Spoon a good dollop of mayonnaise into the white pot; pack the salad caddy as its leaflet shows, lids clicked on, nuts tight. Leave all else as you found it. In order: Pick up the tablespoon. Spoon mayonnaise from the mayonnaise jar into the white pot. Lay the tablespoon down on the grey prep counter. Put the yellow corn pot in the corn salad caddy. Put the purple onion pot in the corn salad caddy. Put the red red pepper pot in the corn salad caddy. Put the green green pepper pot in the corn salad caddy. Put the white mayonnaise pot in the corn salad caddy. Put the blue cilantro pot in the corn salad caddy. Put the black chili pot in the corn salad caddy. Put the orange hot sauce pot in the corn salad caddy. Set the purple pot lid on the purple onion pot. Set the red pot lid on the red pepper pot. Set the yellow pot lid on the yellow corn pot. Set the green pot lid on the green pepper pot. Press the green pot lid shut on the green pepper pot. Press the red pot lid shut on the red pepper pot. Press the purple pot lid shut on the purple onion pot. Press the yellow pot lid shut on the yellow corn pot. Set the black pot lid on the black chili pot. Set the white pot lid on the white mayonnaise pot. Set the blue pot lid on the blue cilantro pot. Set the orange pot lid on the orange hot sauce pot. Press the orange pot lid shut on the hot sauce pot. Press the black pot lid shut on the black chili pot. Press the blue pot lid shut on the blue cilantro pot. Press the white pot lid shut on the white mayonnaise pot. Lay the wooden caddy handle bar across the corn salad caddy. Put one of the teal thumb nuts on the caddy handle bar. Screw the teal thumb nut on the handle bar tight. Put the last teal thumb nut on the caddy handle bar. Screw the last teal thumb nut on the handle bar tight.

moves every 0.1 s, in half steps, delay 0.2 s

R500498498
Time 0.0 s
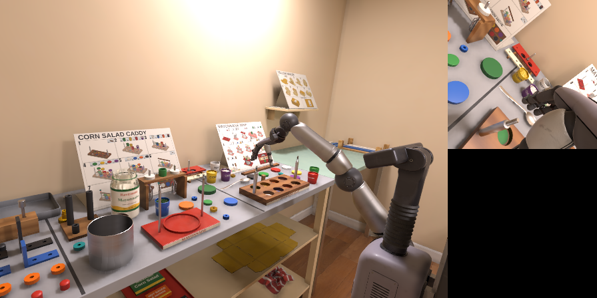C513 R542567503500600500431500572081t513490603i518589604m503590605r489590602e615568464

hold
R500500498i501500500r500491501
Rm501500500r500464495
Ri502500500m502500500r502446473
Rr502457456
Rr502480460
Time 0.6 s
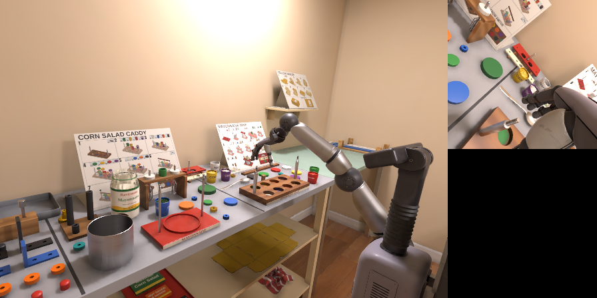C513 R542567502500600500431500572081t513490603i519589604m504590605r489566601e615568464

hold
hold
R500496500t500501500i500499500m500499500r500500498
R500490498t500509501i500488501m500491500r500500499e466534514
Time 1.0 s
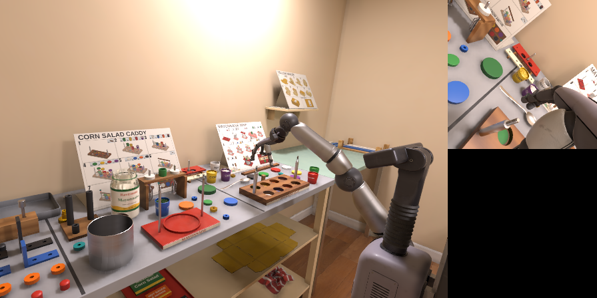C513 R542567502500600500431500572081t513489603i520589604m505590605r491534557e615568464

R500488498t500512501i500485501m500488500e460540514
Rt500515501i500487500m500488500e470532510
R502496498t500513500i500489500m500488500
Rt500513500i500488500m500488500
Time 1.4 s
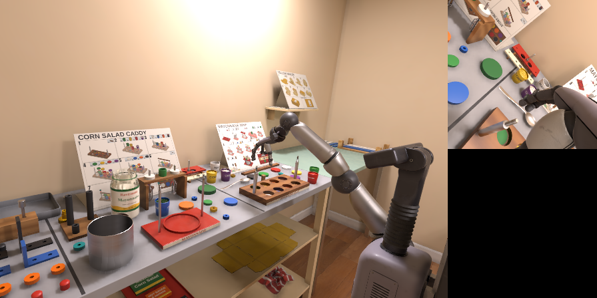C513 R542566502500600500431500572066t513499604i520576605m505580605r491534556e610572466

Rt500513500i500488500m500488500
Rt500512500i500488500m500488500
Rt500510500i500490500m500488500
Rt500509500i500495500m500492500
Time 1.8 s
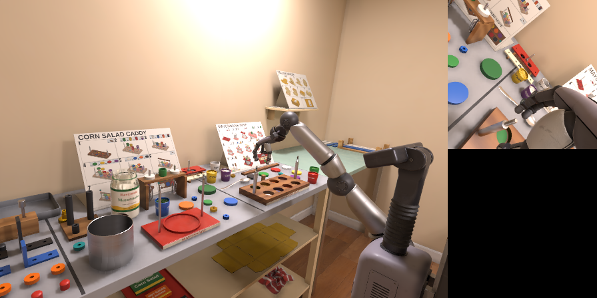C513 R542566502500600500431500572037t513515605i520562605m505566605r491534556e609573466

Rt500503500i500496500m500494500
R502498498t500501500i500499500m500499500
Rt500506498i500495499m500496499r500500499e502500500
Rt500501500i500499500m500499500
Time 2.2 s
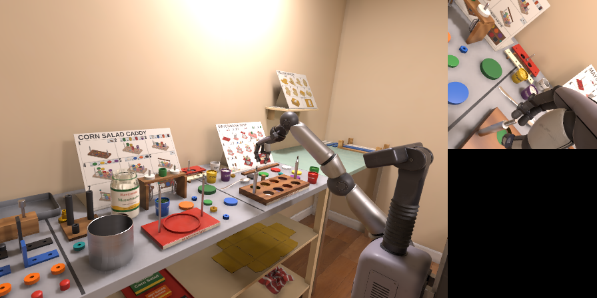C513 R542566502500600500431500572019t513523605i520554605m505555605r491534556e609573466

Rt500505499i500497499m500497499
R500498498t500499500i500502500m500500501
Rt500499500m500501500r500500501
Rm500501501
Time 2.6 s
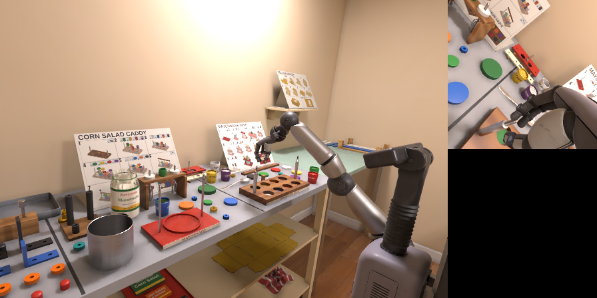C513 R543566502500600500431500572013t513527604i520552605m505553605r491534555e610573466

R500498498m500500499
R500494498m500499500
R500486498m500500499e500488500
R500476498m500501500e500478500
R500466498m500501500e500470500
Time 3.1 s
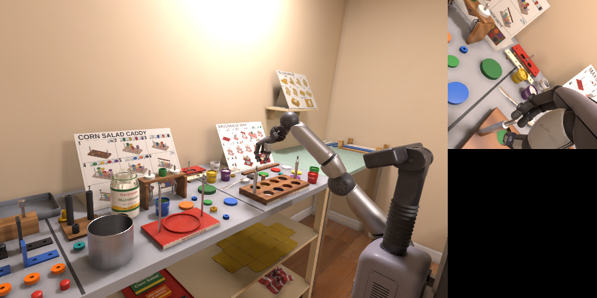C513 R542565502500600500431500572016t513525604i520554605m505553605r491534556e610572466

R500458498e500460500
R500450498e500452500
R500442500e502444500
R500432500e504438498
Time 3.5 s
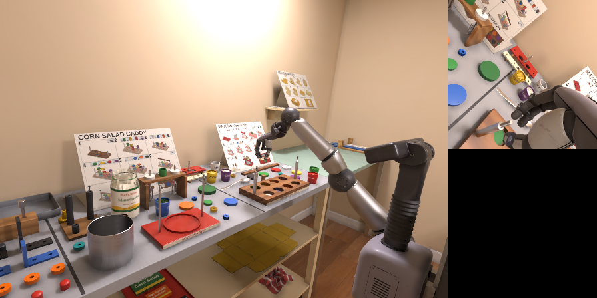C513 R543560502500600500431500572016t513525604i520554605m505554605r491534556e610566466

R500428500e506434498
R500426498e504434498
R498432498e502438498
R498434498e502438500
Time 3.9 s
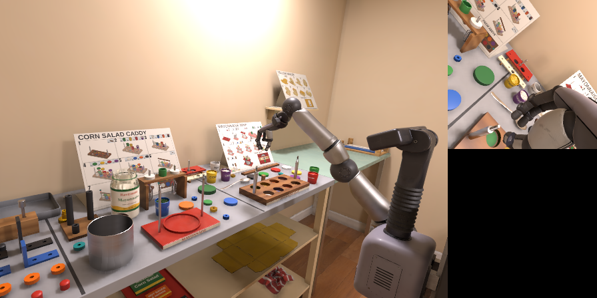C513 R543550502499600500431499572016t513525604i520554605m505554605r491534556e610556466

R498436500e500440500
R498434500e502438500
R498434500e500438500
R498434500e500438500
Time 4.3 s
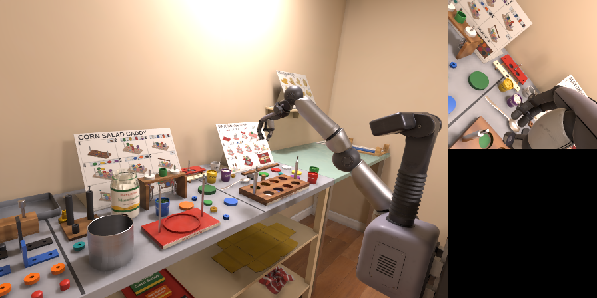C513 R543538502499600500431499572016t513525604i520554605m505554605r491534556e610546466

R498434500e500440500
R498434500e500440500
R498434498e500438500
R498436498e500440500
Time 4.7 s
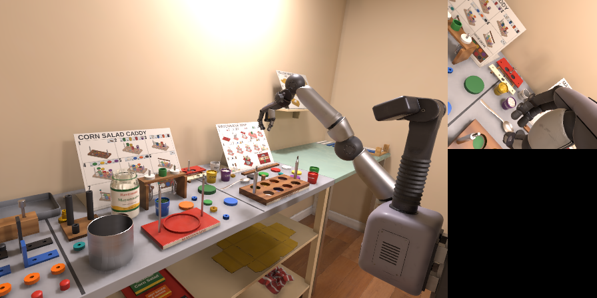C513 R543528502499600500431499572016t513525604i520554605m505554605r491534556e610536466

R498436498e500438500
R496436500e500438500
R498434500e502438500
R498434500e502438500
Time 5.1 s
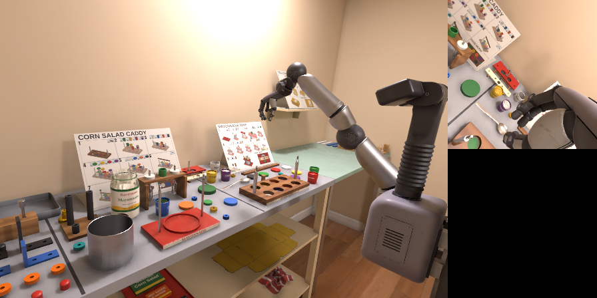C513 R543519502499600500431499572016t513525604i520554605m505554605r491534556e610526466

R498434498e500438500
R498434498e500440500
R498436498e500440500
R498434500e500438500
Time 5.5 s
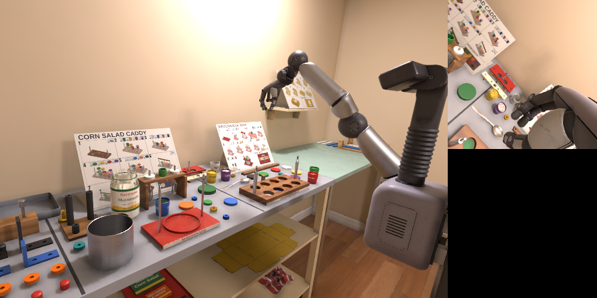C513 R543508502499600500431499572016t513525604i520554605m505554605r491534556e610516466

R498436500e500440500
R498434500e502438500
R498434500e500440500
R498434498e502438500
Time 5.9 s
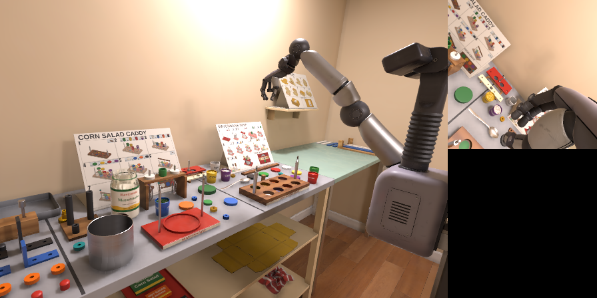C513 R543500502499600500431499572016t513525604i520554605m505554605r491534556e610506466

R498434498e500438500
R498436498e500440500
R498436498e500440500
R498438500e500440500
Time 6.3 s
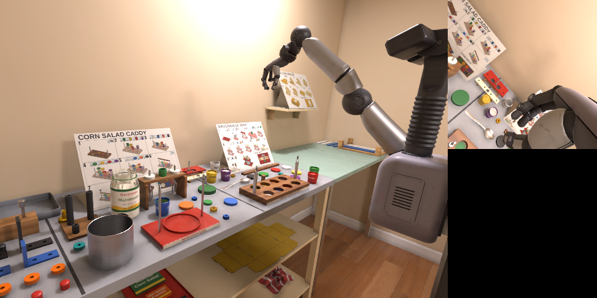C513 R543490502499600500431499572016t513525604i520554605m505554605r491534556e610496466

R498442500e498442500
R498448500e496448502
R498458498e496458502
R500468498e498470500
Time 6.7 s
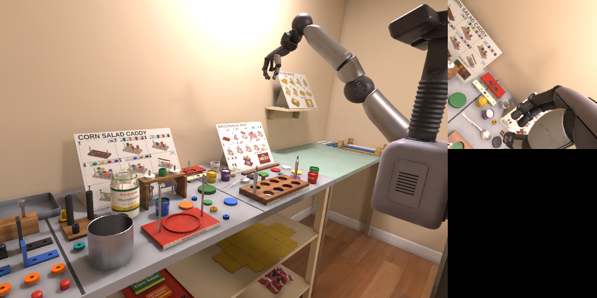C513 R543480502500600500431500572016t513525604i520554605m505554605r491534556e610486466

R500480498e500480500
R502488498
hold
hold
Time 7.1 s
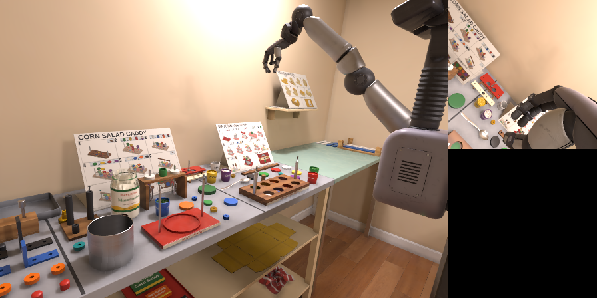C513 R542475502500600500431500572016t513525604i520554605m505554605r491534556e610482466

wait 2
R498500498498498502500
R494504498496496502500
R486512498492490504500
R478518500488486508500e504502512
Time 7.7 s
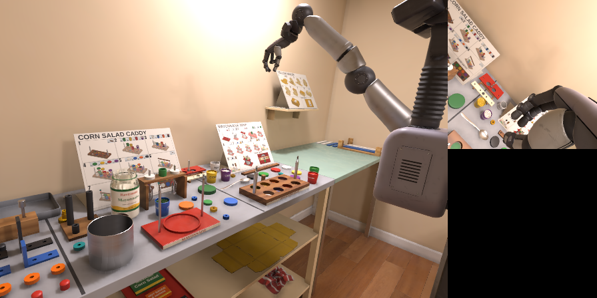C513 R542475502500600499431500572016t513525604i520554605m505554605r491534556e610482466

R468526500482480510500e506504518
R462532496476476514500
R454534494470472520500
R448536488464470526500
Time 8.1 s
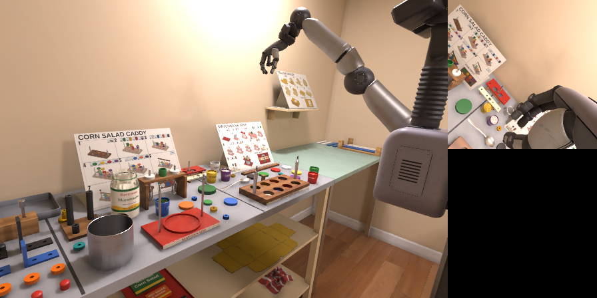C513 R538478502496600492425503566016t513525604i520554605m505554605r491534556e610483469

R444534482458468532500
R442528476454468536500
R440520472448468542500
R440508468442470548500
